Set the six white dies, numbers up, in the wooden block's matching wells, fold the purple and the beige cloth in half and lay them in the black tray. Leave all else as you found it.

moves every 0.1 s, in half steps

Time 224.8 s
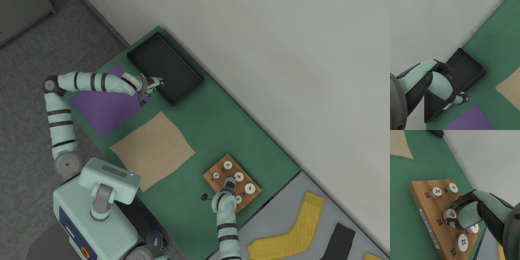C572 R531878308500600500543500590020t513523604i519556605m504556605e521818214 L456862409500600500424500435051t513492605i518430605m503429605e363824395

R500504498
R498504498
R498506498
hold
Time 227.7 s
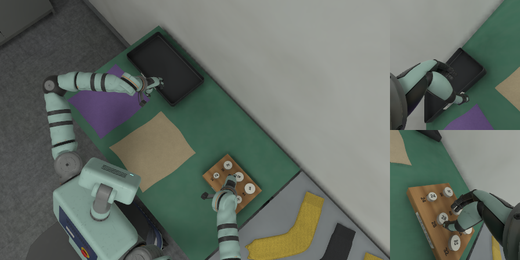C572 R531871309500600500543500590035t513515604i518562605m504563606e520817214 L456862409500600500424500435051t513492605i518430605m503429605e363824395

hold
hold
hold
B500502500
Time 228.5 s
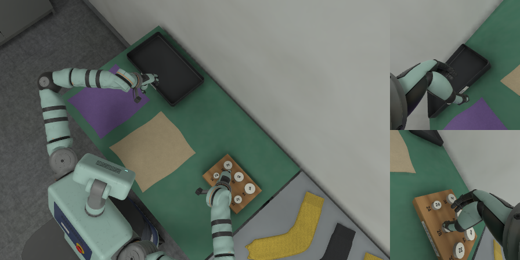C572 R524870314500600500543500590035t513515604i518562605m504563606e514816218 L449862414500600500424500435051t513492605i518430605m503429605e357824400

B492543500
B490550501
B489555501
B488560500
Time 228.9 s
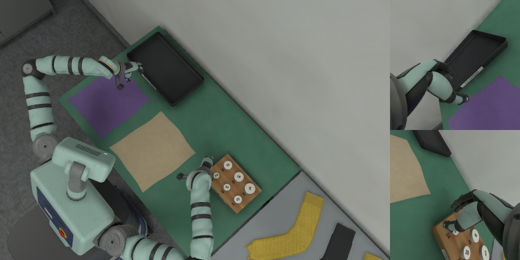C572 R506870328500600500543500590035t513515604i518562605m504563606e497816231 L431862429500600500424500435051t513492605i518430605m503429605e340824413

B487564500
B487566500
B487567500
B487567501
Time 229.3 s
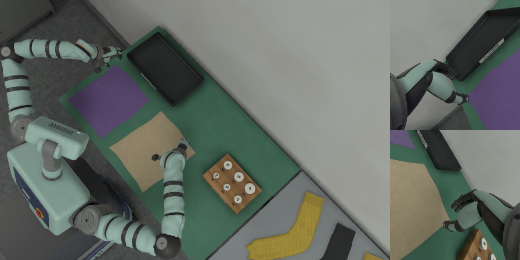C572 R482870347500600500543500590035t513515604i518562605m504563606e474816249 L407862447500600500424500435051t513492605i518430605m503429605e317824431

B487566501
B488563500
B489558500
L501496496 B489554500
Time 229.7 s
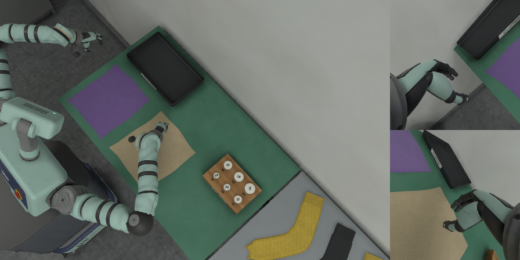C572 R460870364500600499543500590035t513515604i518562605m504563606e452816267 L385862464500600500424500434051t513492605i518430605m503429605e295824448

B490548500
B492540500
B494532501
B495524501
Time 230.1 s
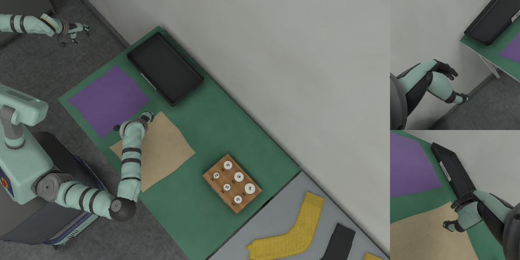C572 R447870375500600499543500590035t513515604i518562605m504563606e437816278 L371862475500600500425500434051t513492605i518430605m503429605e280824460

B497515500
hold
hold
hold
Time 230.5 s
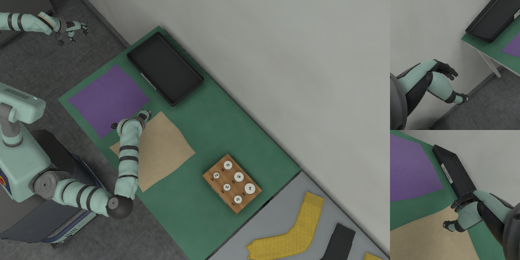C572 R445870376500600500543500590035t513515604i518562605m504563606e434816281 L370862476500600500425500434051t513492605i518430605m503429605e277824462

Li499498500m500501500 B500500500
Lt500504500i498494501m500510496
Lt500511500i497488500m501526483
Lt500516499i496487499m502531468
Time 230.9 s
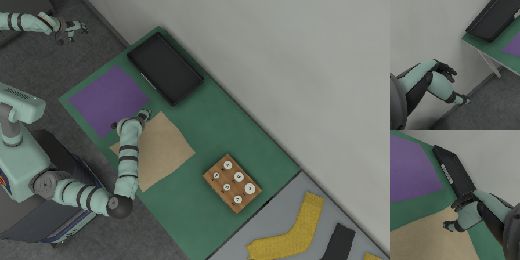C572 R445870376500600500543500590035t513515604i518562605m504563606e434816281 L369862476500600500425500434052t513499605i516421606m504447596e277824462

Lt500515498i496487498m502523465
Lt500509498
Li499496499
Lm500501495
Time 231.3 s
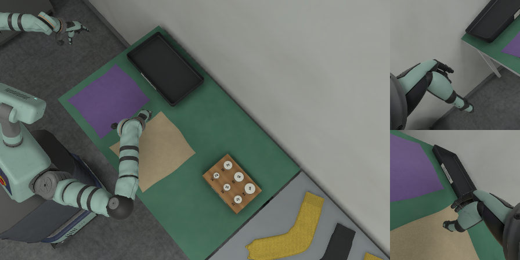C572 R445870376500600500543500590035t513515604i518562605m504563606e434816281 L370862476500600500425500434061t513510603i513411604m505463566e277824462

Lm500500496
Ri499502500m500499499
Rt500494501i499508501m500492496
Rt500485501i497517501m500481483
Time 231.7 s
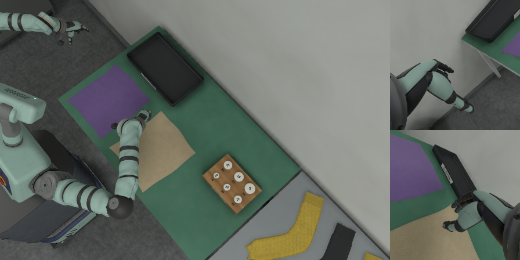C572 R445870376500600500543500590037t513513605i517567606m504558603e434816281 L370862476500600500425500434061t513511603i513411604m505463563e277824462

Rt500478500i496522499m501476467
Rt500479498i496517498m502482463
Ri497511497m501493475
hold
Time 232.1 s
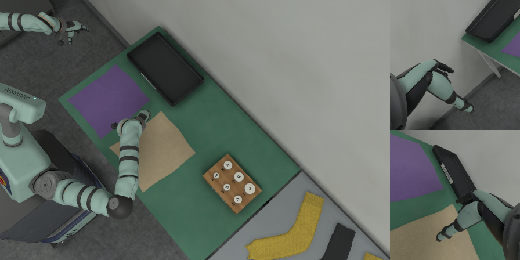C572 R445870376500600500543500590059t513491604i513587604m505537565e434816281 L370862476500600500425500434061t513511603i513411604m505463563e277824462

Rm500500496
hold
R491498504500504500500t500505501i500495501 L503500485t500489502i500505502
R474498515500510500500t500511501i500489501 L511504463t500484502i500511502
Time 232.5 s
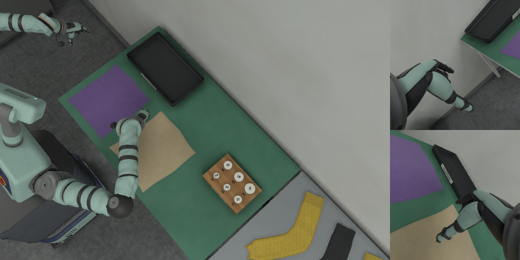C572 R444870377500600500545500589055t513492604i513583606m505537563e434816281 L370863474500600500425500434056t513506604i513413605m505463563e277824462

R456498527500518500500t500513501i500488500 L521508439t500485501i500511501
R440500536500526500500t500512500 L527512419t500496500i500512500
R431502542500532500500t500504500i500502499 L532514406t500497500i500503500
R427502545502532500500t500515500i500489500m500500498 L534516402t500498500i500504500
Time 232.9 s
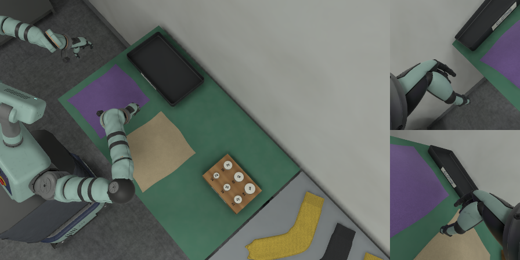C572 R431871385500600499562501578039t513504605i513575605m505537563e435812294 L377866456500600500425500434040t513496605i513425606m505463563e286823463

R433510542502530500500t500502500i500499500m500500499 L534516402t500492500i500503500
R442526536500526500500 L535516399500498500500t500499500i500501500
R460536524500518500500m500500501e492494575 L532522406t500496500i500504500
R480538510i500502500e499506545 L528534417t500502500i499500500
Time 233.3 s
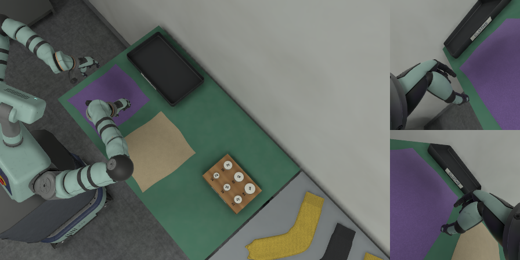C572 R421876392500600500574500567035t513507605i513572605m505537562e433808312 L384871438500600501425500433035t513492605i513427606m505463563e303821462

R492526502500502500500 L519542441i500500499
L508542470i500499500
L500530490
L498512498
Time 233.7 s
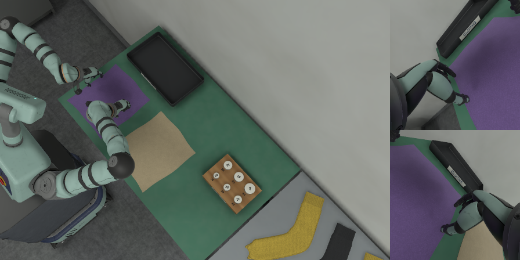C572 R420880393500600500575500567036t513506604i513573605m505537562e434809314 L387880430500600500425500434036t513494605i513428605m505463563e312823461

hold
R500498498
hold
hold
R498514500 L500514498
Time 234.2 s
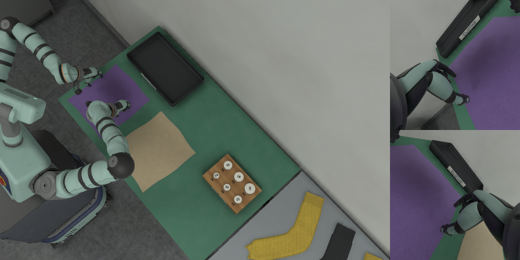C572 R420880393500600500575500567036t513506604i513573605m505537562e434809314 L387880430500600500425500434036t513494605i513428606m505463563e312824461

R498530500 L500530498
R500534500 L500534498498500500500e511518502
R500528500 L500528498
R498514498 L498514498
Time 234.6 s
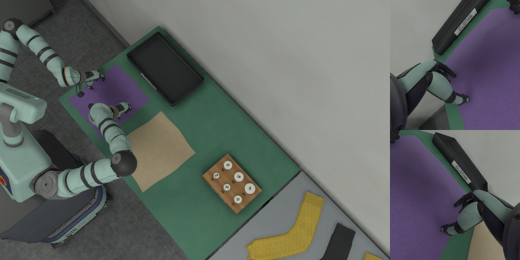C572 R420888393500600499575501567036t513506604i513573605m505537562e435813317 L387888430500600499425499434036t513494605i513428606m505463563e313827461

hold
hold
hold
hold
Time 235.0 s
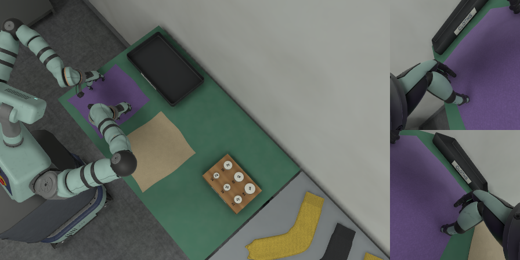C572 R420888393500600500575500567036t513506604i513573605m505537562e435813317 L387888430500600499425500434036t513494605i513428606m505463563e313827462

hold
R500498498 L500498498
R498500498 L500500498
R498502498 Li500499500
L498502498
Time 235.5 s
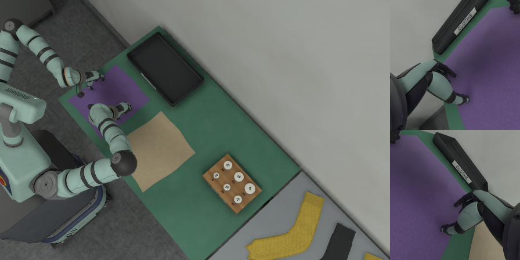C572 R420888393500600500575500567036t513506604i512573605m505537562e435813317 L387888430500600499425500434036t513494605i513428606m505463563e313827462

Ri500499500
R500502498
Rt500499500
hold
Li500499499
hold
Lt500501499
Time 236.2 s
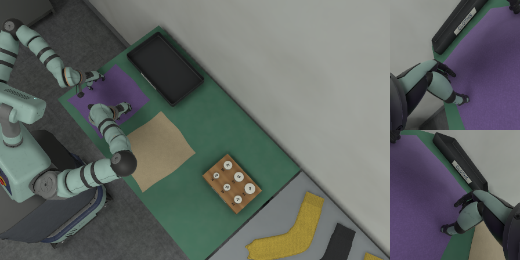C572 R420888393500600500574500567036t513506604i512573605m505537562e435813317 L387888430500600499425500434036t513494605i513427605m505463563e313827462

Rt500505500i500495500 Lt500496500i500506501
hold
Lt500495500
Ri500495500 Lt500496500
Lt500496500i500504500
Rt500501500 Lt500496500
Ri500494500 Lt500496500i500499500
hold
Lt500496500
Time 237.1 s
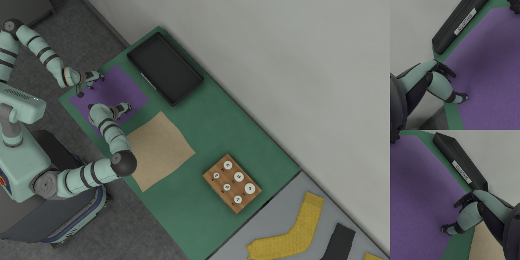C572 R420888393500600500574500567035t513506604i512571605m505537562e435813317 L387888429500600500425500434032t513490605i512427606m505463563e313827462

Rt500501500 Lt500496500i500499500
Ri501495500 Lt500496500
Lt500501500
Ri501495500 Lt501495500i501505500m500500499
Lt501489499i501511500m500500497
Lt501484498i501515499
Rt500503500i501497500 Lt501484498i501515499m500500497
R498502498t500509500i501491500m500500499 Lt500486497i501516498m500500497
